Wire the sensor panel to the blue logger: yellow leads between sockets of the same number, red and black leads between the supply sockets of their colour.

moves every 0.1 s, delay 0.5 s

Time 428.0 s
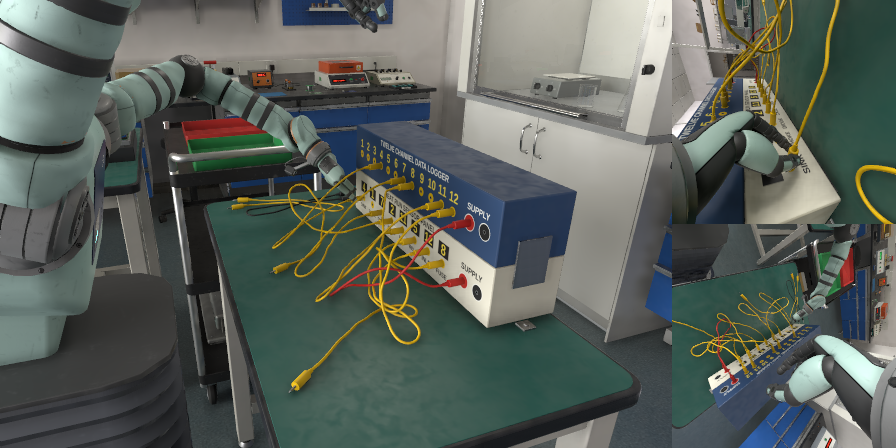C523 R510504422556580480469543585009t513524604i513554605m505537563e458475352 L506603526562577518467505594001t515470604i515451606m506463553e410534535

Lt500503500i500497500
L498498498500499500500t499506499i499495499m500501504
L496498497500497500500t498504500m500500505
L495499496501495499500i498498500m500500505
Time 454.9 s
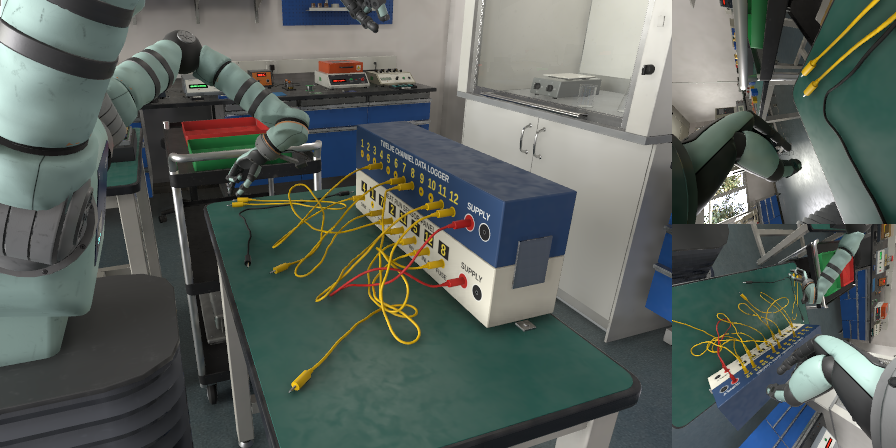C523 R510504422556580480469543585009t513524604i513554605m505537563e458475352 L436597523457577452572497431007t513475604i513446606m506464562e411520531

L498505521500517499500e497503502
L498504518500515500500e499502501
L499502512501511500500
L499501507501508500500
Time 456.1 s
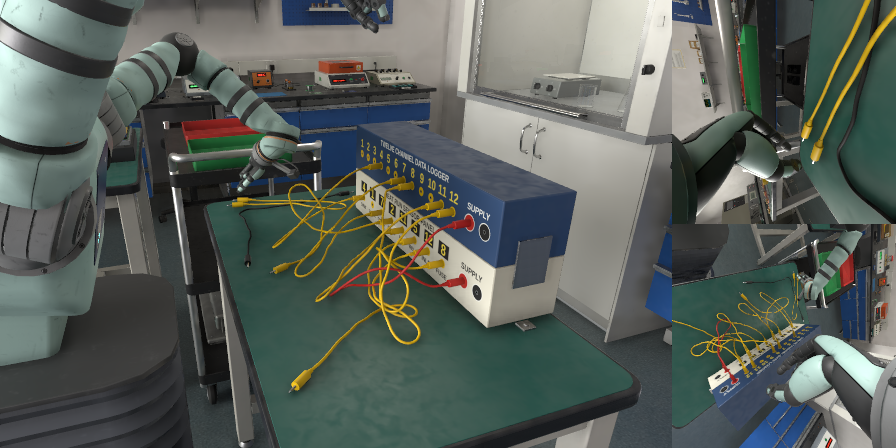C523 R510504422556580480469543585009t513524604i513554605m505537563e458475352 L435603546437576486518498402007t513475604i513446606m506464562e408522533

L499513499
L499511498
L499507498
hold
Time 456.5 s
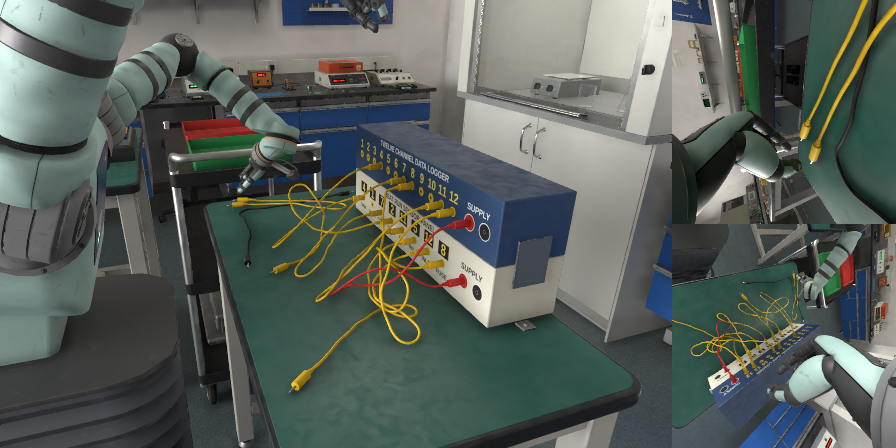C523 R510504422556580480469543585009t513524604i513554605m505537563e458475352 L435604545437576486518498402007t513475604i513446606m506464562e408522533

hold
L499498499
hold
hold
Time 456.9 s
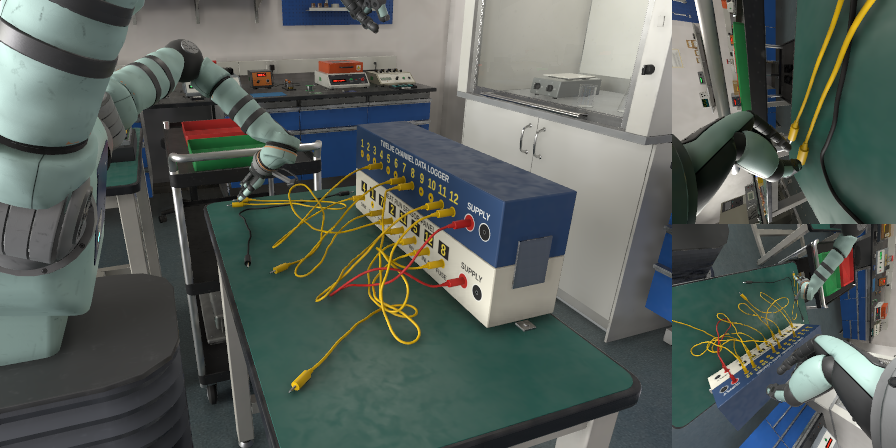C523 R510504422556580480469543585009t513524604i513554605m505537563e458475352 L435610545437576486518498402007t513475604i513446606m506464562e410525533

L500500499
L500503499
L499505498
L499506498
L499505499
L499502499
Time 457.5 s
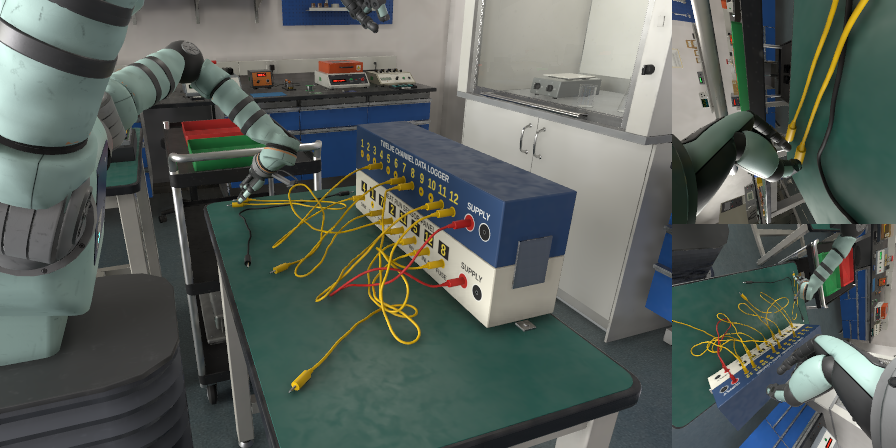C523 R510504422556580480469543585009t513524604i513554605m505537563e458475352 L434610545437577486518498402007t513475604i513446606m506464562e410526533

L499500499
Li500499499
L499501499500501500500
hold
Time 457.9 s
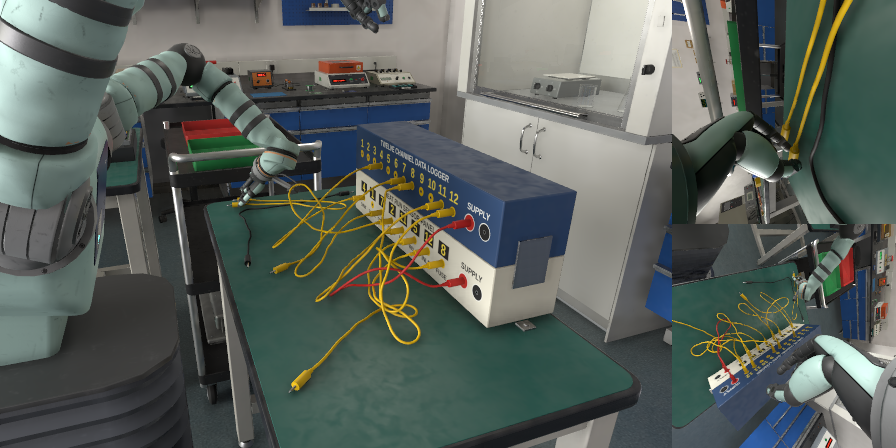C523 R510504422556580480469543585009t513524604i513554605m505537563e458475352 L435613545437576486518498402007t513475604i513446606m506464562e412527533

Lt500498500i500502500
Lt500496500
Li500503500
Lt500496500i501504500
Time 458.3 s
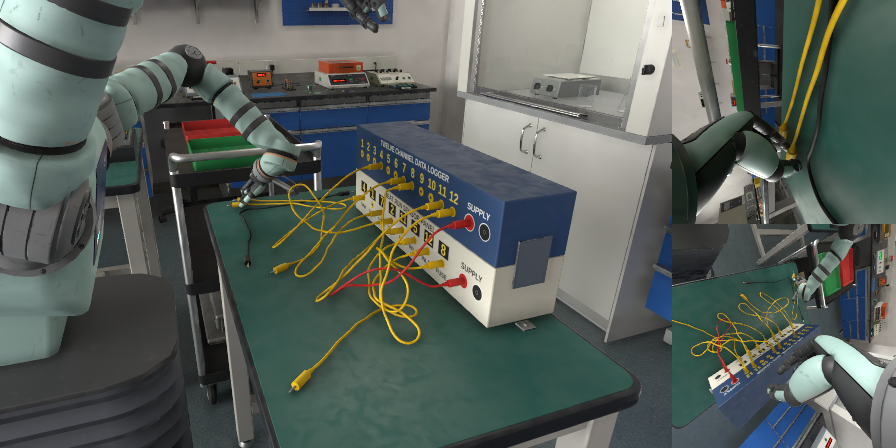C523 R510504421556580480469543585009t513524604i513554605m505537563e458475352 L435614545437577487519498402007t513475604i513446606m506464562e412528533

Lt500496500
L499500499t500496500i501505500
Lt500501500i500503500
Lt500495498i501507498
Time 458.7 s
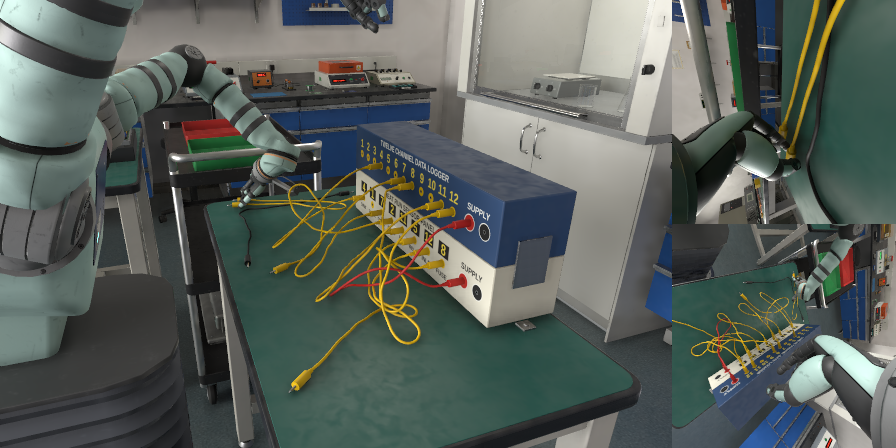C523 R510504422556580480469543585009t513524604i513554605m505537563e458475352 L435614545437577487518498402005t513473604i513446605m506464562e412528533

Lt501489496i502513495m500500497
Lt502484494i503517493
Lt502486495
Lm500500497
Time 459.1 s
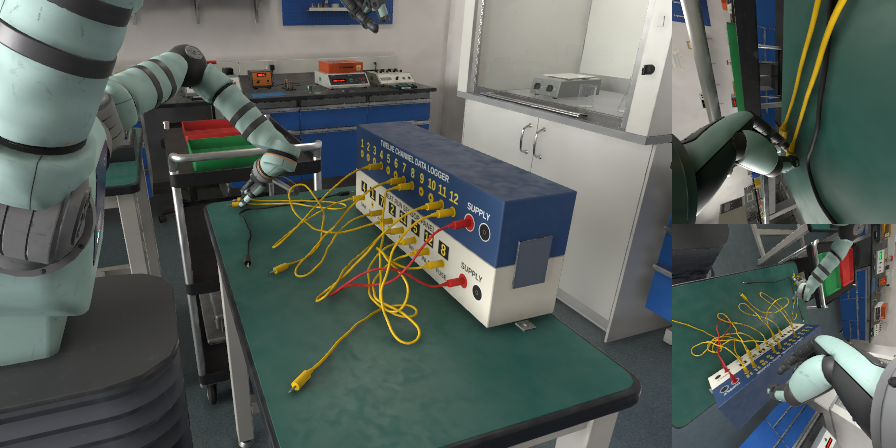C523 R510504422556580480469543585009t513524604i513554605m505537563e458475352 L435614545437577487518498402002t513470605i513447606m506464562e412528533

hold
Lm500500497
Lm500500497
hold
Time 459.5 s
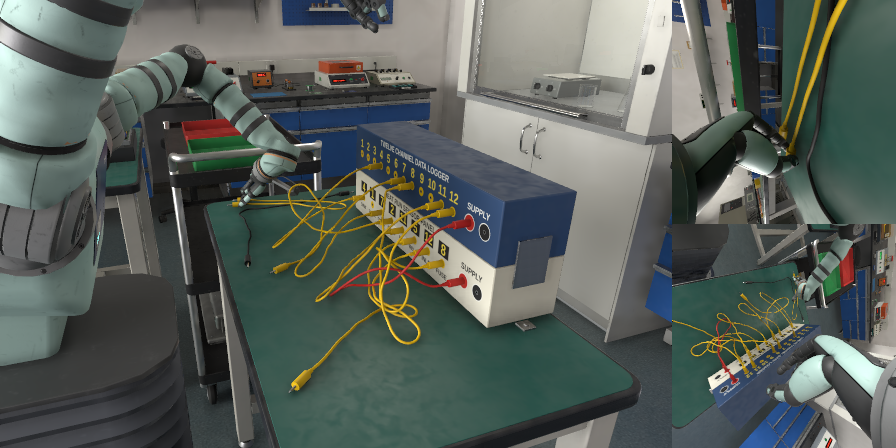C523 R510504422556580480469543585009t513524604i513554605m505537563e458475352 L435614545437577487518498402000t513468604i513448605m506463560e412528533

L499496499
L499492499m500500498
L499484498t501488496i502513496
L499477497500499500500t500493498i501508498m500499498
L501474495500496500500i501507498
L503475491501493500500t501491497i502509497
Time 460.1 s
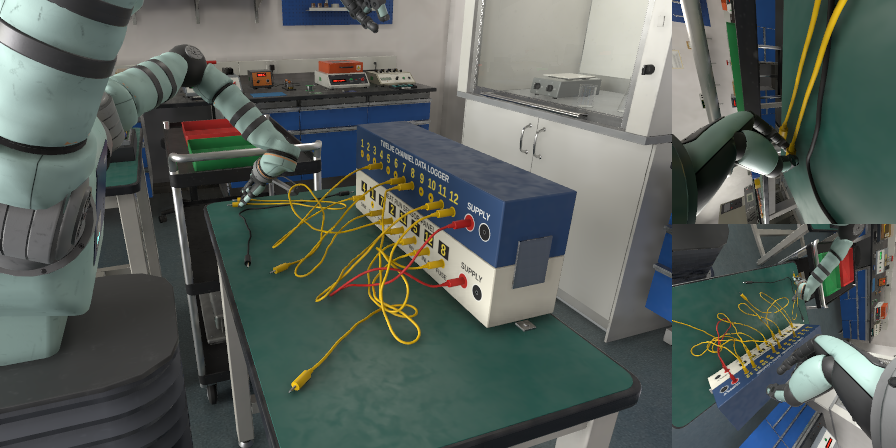C523 R510504422556580480469543585009t513524604i513554605m505537563e458475352 L435614545437577487518498402000t513468604i513448605m506463555e412528533

L505478487501489501500t501489496i502511496
L507481484501485501500t501488495i502512496
L508484484501483501500t501489496i501510497
L508486485500482500500t501494498i501506498
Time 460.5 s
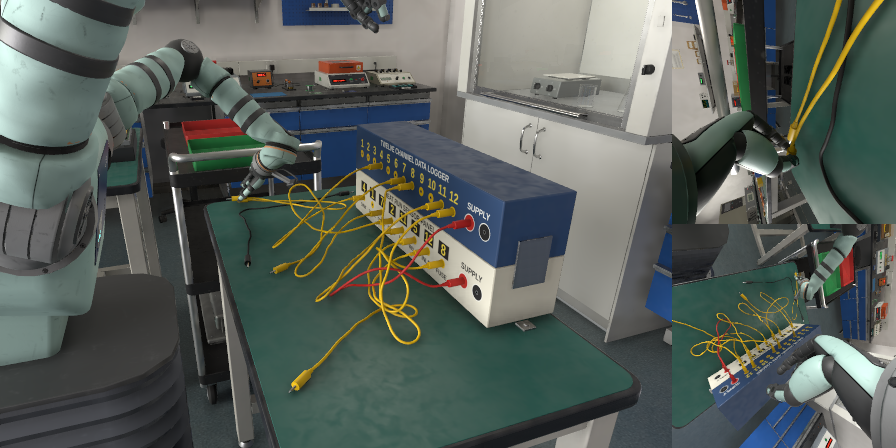C523 R510504422556580479469543585009t513524604i513554605m505537563e458475352 L435608545437577487518498402001t513469604i513449605m506463553e410524533

L507488486500482500500
L506490487500482501500
L506491488501482501500m500500501
L506491489501482500500
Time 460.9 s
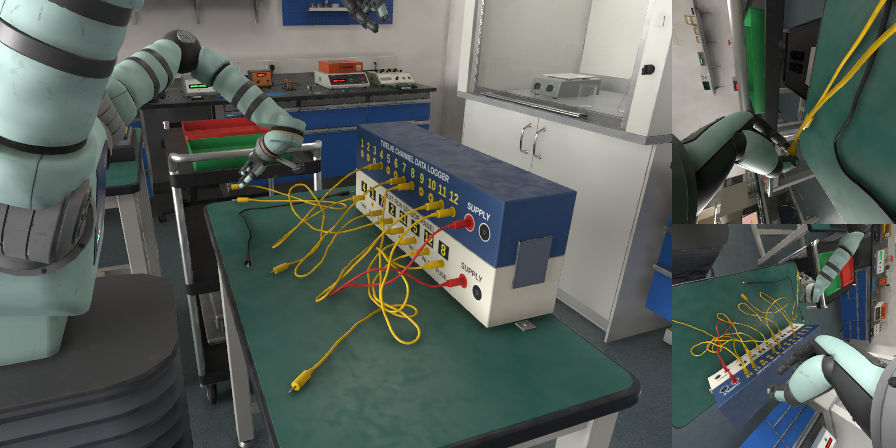C523 R510504422556580480469543585009t513524604i513554605m505537563e458475352 L437599540440577477534499406001t513469604i513449605m506462553e411520531

L506492490500482500500
L506493492500482501500
L507494494500482501500
L507495495500482500500
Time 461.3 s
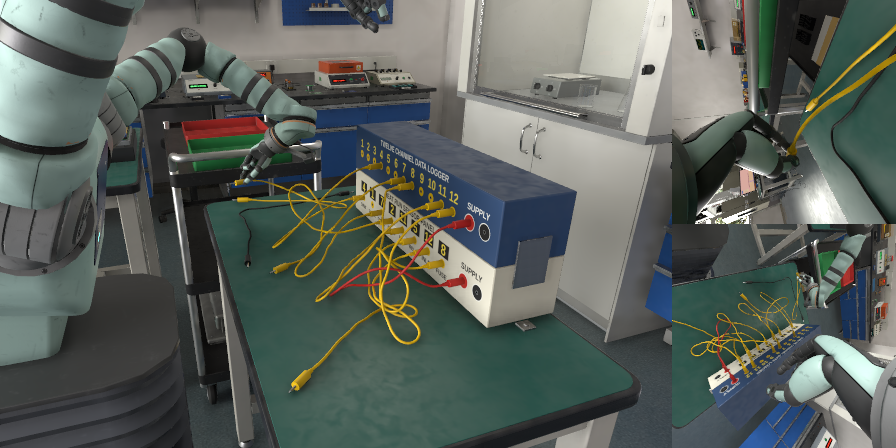C523 R510504422556580480469543585009t513524604i513554605m505537563e458475352 L441594533448576462559500419001t513470604i513449605m506462553e414519529

L507496496500482500500
L507497497500482500500
L506497497500482500500
L506496497500482500500
